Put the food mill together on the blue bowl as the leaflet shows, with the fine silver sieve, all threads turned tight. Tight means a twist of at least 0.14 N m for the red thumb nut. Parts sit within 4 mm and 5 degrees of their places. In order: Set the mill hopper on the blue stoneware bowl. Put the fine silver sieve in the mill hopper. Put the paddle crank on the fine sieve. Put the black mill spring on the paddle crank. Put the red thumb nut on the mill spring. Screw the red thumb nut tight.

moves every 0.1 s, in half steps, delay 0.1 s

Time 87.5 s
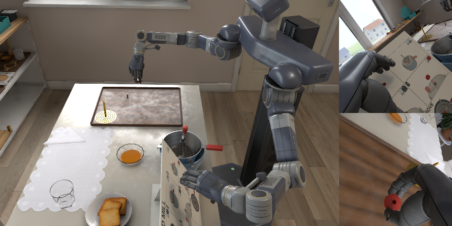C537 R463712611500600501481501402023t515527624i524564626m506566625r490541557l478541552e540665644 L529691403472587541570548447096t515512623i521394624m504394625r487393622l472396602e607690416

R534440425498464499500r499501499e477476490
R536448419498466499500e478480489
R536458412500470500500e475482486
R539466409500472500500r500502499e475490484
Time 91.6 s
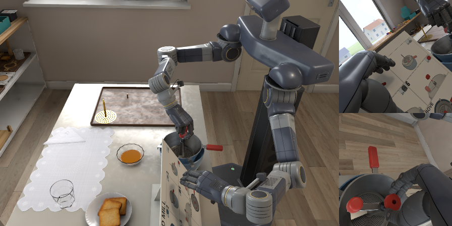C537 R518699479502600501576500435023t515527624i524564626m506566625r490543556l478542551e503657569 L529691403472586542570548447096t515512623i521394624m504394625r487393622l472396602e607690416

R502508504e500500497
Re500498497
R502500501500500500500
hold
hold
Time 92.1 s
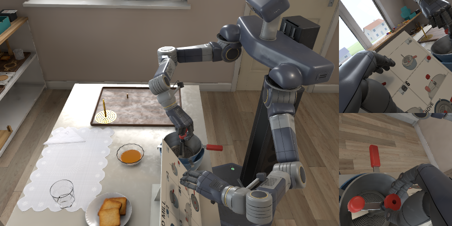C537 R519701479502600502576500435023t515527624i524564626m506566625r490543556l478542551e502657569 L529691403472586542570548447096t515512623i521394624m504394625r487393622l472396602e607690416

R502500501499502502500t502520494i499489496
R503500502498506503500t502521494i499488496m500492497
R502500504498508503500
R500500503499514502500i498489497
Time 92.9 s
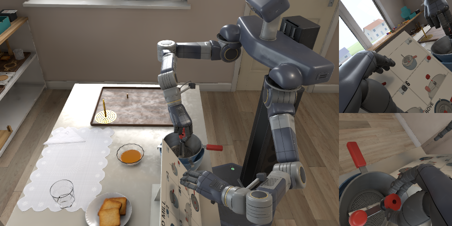C537 R519701479500600500541500409023t514527624i525563626m507567625r490543556l478542551e501653578 L529691403472586542570548447096t515512623i521394624m504394625r487393622l472396602e607691416

R502502504500574500500t505521494m499491497e506428509
R500502503498570499500
R502502504500570500500e514422478
R502502504502570501500e516428462
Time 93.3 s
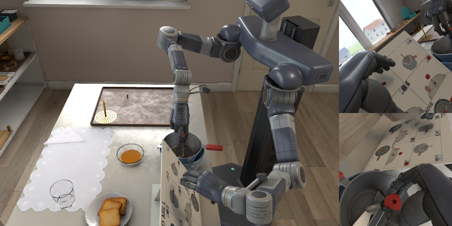C537 R518701479500600500487500401023t514527624i525563626m506567625r490543556l478542551e502638581 L529692403472586542570548447096t515512623i521394624m504394625r487393622l472396602e607691416

R503502502500574500500
R503502502500580500500e514472438
R503502502500588500500
R503502502500598500500t506520494i497488496e522490404
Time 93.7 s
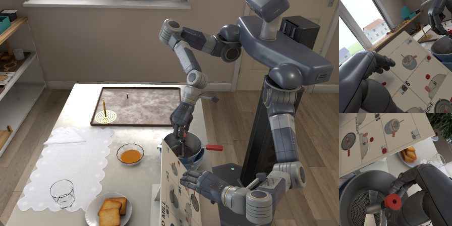C537 R518701479500600500435500424023t514527624i525564626m506567625r490543556l478542551e506626572 L529692403472586542570548447096t515512623i521394624m504394625r487393622l472396602e607691416

R504502501503604500500
R504502501503604500500e533510397
R506502502503604500500
R506502502502602501500e535526416
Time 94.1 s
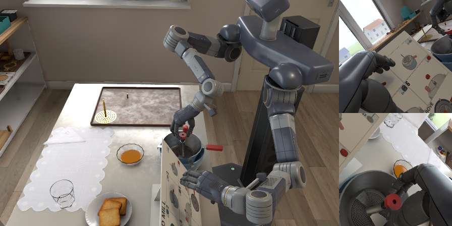C537 R518701479500600499400500491023t516527624i524564626m506567625r490543556l478542551e511626552 L529692403472586542570548447096t515512623i521394624m504394625r487393622l472396602e607690416

R506502502503576500500
R506502502501534498500
R505502504501508498500
Rt502520494
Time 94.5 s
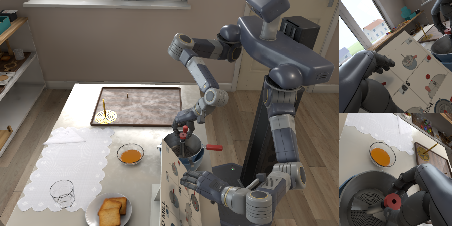C537 R518701479500600499406500534023t517527624i524564626m506566625r490543556l478542551e516630540 L529691403472586542570548447096t515512623i521394624m504394625r487393622l472396602e607691416

R506502502t502519494
R506500502501498498500t501509498i499494499m500496499
R506500502502494497500t500499500i500501500m500501500
R506500502502492497500t500498500i500501500m500502500
R506498502501492498500t500497500i500502500m500503500
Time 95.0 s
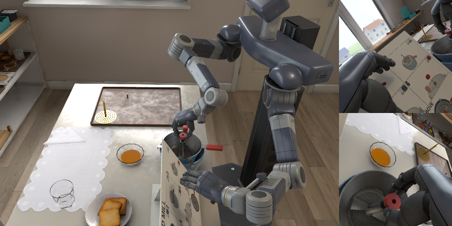C537 R518701479500600500406500533025t517527625i524566626m506567625r490543556l478542551e516630540 L529691403472586542570548447096t515512623i521394624m504394625r487393622l472396602e607691416

R503498502500468500500t500496500i500503500m500503500
R502500504500430500500t499496500i499506499m500505500r500498502l500499502e478478549
R501498506500406500500m500503500r500499504l500499503
R501498506500400500500t499499500m500501500r500498507l501498505e468482586
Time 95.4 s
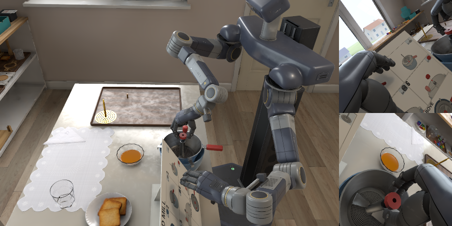C537 R519701479501600501400501505033t517523625i524570626m506571625r490543556l478542551e514627545 L529691403472586542570548447096t515512623i521394624m504394625r487393622l472396602e607690416

R501498506500400500500t499500500i500500499l500499503
R499498504500400500500i500499500r500500504l501498504e473502595
R500498503498406499500t499500500r500500502
R500498503498416499500r500500502l501499503e485514574
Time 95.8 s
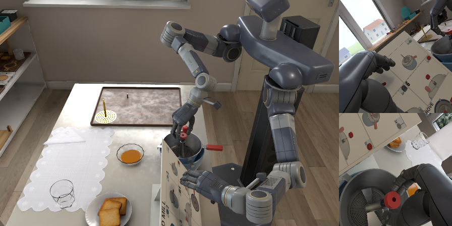C537 R519701480500600502425501434036t516522625i523573625m506572625r490541563l478540556e507625565 L529691403472586542570548447096t515512623i521394624m504394625r487393622l472396602e607691416

R499500504498422499500e494508555
R498498503498428499500r500500502
R497498500498432499500r500499501l500500501
R497498500499432502500i500499500r500499501
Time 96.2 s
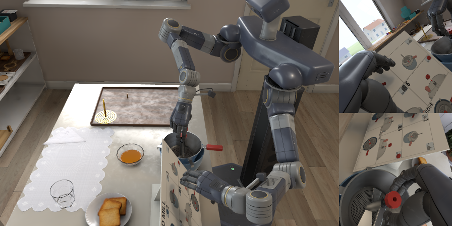C537 R519701480500600501476501403036t515522624i523573625m506572625r490541565l479539559e505628578 L529691403472586542570548447096t515512623i521394624m504394625r487393622l472396602e607691416

R499500502499428502500e483604510
R500500503500424500500e488632493 Le496498499
R499500504500418500500e500628467
R499500502500408500500
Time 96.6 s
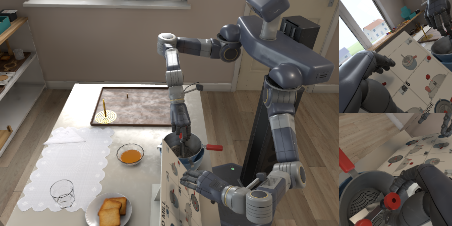C537 R518701479499600500529500404035t515522624i523572625m506572625r490540566l478539560e501650581 L529691403472586541570548447096t515512623i521394624m504394625r487393622l472396602e607690416

R500502500502402501500
R502500501499398502500
R503498502499418502500e513488422
R500498503500458500500
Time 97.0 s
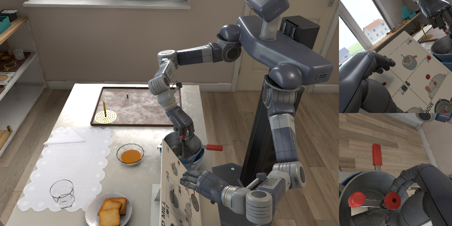C537 R518701479500600500585500448035t515522624i523572625m506572625r490540566l478539560e504661565 L529691403472586542570548447096t515512623i521394624m504394625r487393622l472396602e607691416

R499498504
hold
hold
hold
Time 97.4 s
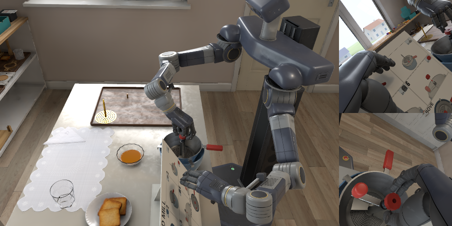C537 R518701479500600500593500464035t515522624i523572625m506572625r490540566l478539560e505659560 L529691403472586541570548447096t515512623i521394624m504394625r487393622l472396602e607691416

hold
R500500503499500502500
R500500503
R500500503
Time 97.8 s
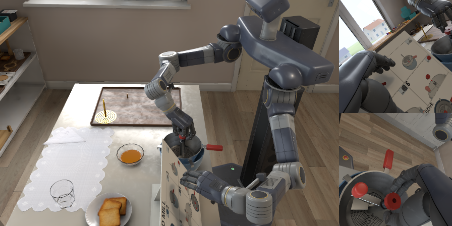C537 R518701479500600499593500464035t515522624i523572625m506572625r490540566l478539560e505659560 L529691403472586542570548447096t515512623i521394624m504394625r487393622l472396602e607691416

hold
hold
R503498502501504498500t500504500i500497500m501497500
R503498502501506498500t500512500i500488500m501488500
R502498501500508500500t500512500m500488500
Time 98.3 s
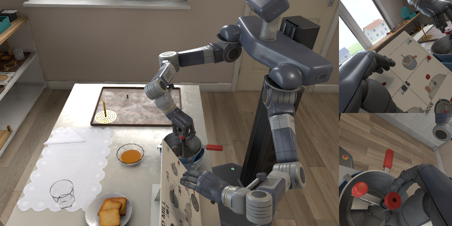C537 R518701479500600500593500463034t515522625i523571625m506572625r490540566l478539560e505659560 L529691403472586542570548447096t515512623i521394624m504394625r487393622l472396602e607691416

R502498501502514501500t500502499i500500499m500500499
R499500504502548501500t501509496i499500498m499499497r500500498l501501498
R501502506499582502500t502518494i499497498m499495496r500500497e487508578
R502498507497596500500t503518494i499493498m499492497l501500497
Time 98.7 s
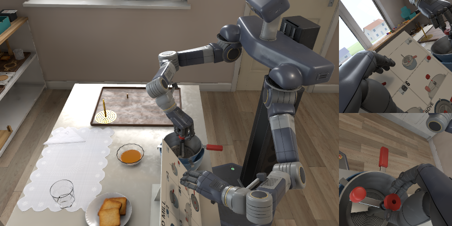C537 R518701479500600501585501447026t514526624i524567625m507569625r490540566l479539559e504660565 L529692403472586542570548447096t515512623i521394624m504394625r487393622l472396602e607691416

R502498507498596499500t502517495i499491498m500490497r500500497l501500497e493478570
R505498504498588499500i499490498r500500497
R503498502500582500500l500500498
R503498502500578500500t502517495i499491498r500500497l500500498
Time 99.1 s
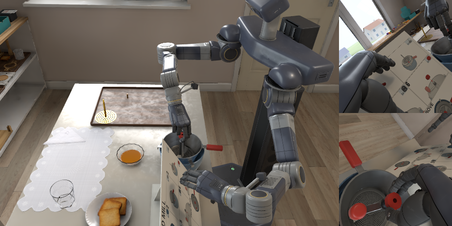C537 R518701480500600500530500405024t515529624i524566625m506568625r490540562l479539556e502656581 L529691403472586542570548447096t515512623i521394624m504394625r487393622l472396602e607691416

R503498502500578500500e498470496
R503500502498578499500t503517495r500501497l500501498
R503500502500584500500e501472456
R503498502500590500500
